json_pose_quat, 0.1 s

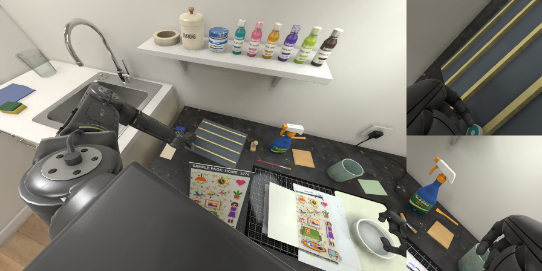R 378 -379 234, 28 9 -96, 91 28 30, 22, tips 14 15 90, 14 63 92, 6 37 62, -8 34 55, -18 33 50. L 441 315 14, 0 0 -100, -100 -9 0, 5, tips 14 -26 90, 15 -50 91, 6 -36 54, -8 -34 49, -18 -34 44. Base. Head 31 54. Camera 114 38 694, 50 30 -81, 52 -85 0
{"right": {"position": [0.378, -0.379, 0.234], "rotation": [0.088, 0.588, 0.795, 0.121], "gripper": 0.022, "thumb": [0.014, 0.015, 0.090], "index": [0.014, 0.063, 0.092], "middle": [0.006, 0.037, 0.062], "ring": [-0.008, 0.034, 0.055], "little": [-0.018, 0.033, 0.050]}, "left": {"position": [0.441, 0.315, 0.014], "rotation": [0.001, 0.738, -0.675, 0.002], "gripper": 0.005, "thumb": [0.014, -0.026, 0.090], "index": [0.015, -0.050, 0.091], "middle": [0.006, -0.036, 0.054], "ring": [-0.008, -0.034, 0.049], "little": [-0.018, -0.034, 0.044]}, "base": [0.000, 0.000, 0.000], "head": [0.549, 0.950]}

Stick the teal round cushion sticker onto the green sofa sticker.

{"right": {"gripper": 0.023}, "left": {"position": [0.442, 0.313, 0.047], "rotation": [0.001, 0.741, -0.672, 0.002], "gripper": 0.000, "thumb": [0.015, -0.031, 0.088], "index": [0.016, -0.045, 0.088], "middle": [0.006, -0.037, 0.053], "ring": [-0.008, -0.035, 0.048]}, "head": [0.548, 0.949]}
